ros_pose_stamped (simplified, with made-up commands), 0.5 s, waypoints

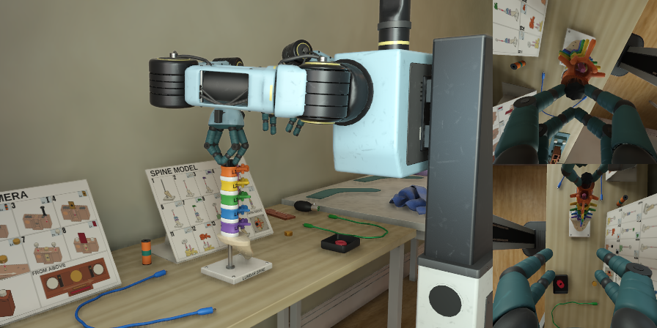R 424 -105 371, -1 34 -94, 100 2 0, 61, tips 19 -39 131, 19 38 131, -19 38 131, -19 -39 131. L 443 96 303, -3 9 -100, -96 -28 0, 21, tips 19 18 130, 19 -18 131, -19 -5 127, -19 5 127. Base. Camera -386 934 466, 66 -73 -15, -74 -67 -1
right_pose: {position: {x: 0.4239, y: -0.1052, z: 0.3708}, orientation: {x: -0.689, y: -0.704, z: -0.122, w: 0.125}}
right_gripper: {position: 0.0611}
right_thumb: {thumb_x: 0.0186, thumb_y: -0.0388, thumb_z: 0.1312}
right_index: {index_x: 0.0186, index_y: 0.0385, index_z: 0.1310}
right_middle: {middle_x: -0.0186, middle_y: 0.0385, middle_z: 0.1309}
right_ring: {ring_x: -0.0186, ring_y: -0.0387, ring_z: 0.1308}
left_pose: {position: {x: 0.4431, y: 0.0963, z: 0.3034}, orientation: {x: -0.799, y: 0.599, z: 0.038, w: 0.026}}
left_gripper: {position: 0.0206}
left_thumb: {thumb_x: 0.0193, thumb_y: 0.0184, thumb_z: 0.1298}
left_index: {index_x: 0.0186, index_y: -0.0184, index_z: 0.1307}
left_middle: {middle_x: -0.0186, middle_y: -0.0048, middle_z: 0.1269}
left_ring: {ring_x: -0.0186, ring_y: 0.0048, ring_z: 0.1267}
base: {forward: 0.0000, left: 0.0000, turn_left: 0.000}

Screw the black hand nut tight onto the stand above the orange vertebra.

right_pose: {position: {x: 0.4236, y: -0.1047, z: 0.3710}, orientation: {x: -0.689, y: -0.704, z: -0.121, w: 0.124}}
right_gripper: {position: 0.0614}
right_thumb: {thumb_x: 0.0186, thumb_y: -0.0392, thumb_z: 0.1311}
right_index: {index_x: 0.0186, index_y: 0.0386, index_z: 0.1308}
right_middle: {middle_x: -0.0186, middle_y: 0.0381, middle_z: 0.1312}
right_ring: {ring_x: -0.0186, ring_y: -0.0385, ring_z: 0.1307}
left_pose: {position: {x: 0.4493, y: 0.0986, z: 0.3038}, orientation: {x: -0.677, y: 0.734, z: 0.030, w: 0.031}}
left_gripper: {position: 0.0057}
left_thumb: {thumb_x: 0.0186, thumb_y: -0.0081, thumb_z: 0.1163}
left_index: {index_x: 0.0196, index_y: 0.0226, index_z: 0.1037}
left_middle: {middle_x: -0.0186, middle_y: 0.0230, middle_z: 0.1060}
left_ring: {ring_x: -0.0186, ring_y: -0.0227, ring_z: 0.1068}
base: {forward: -0.0002, left: -0.0001, turn_left: 0.000}
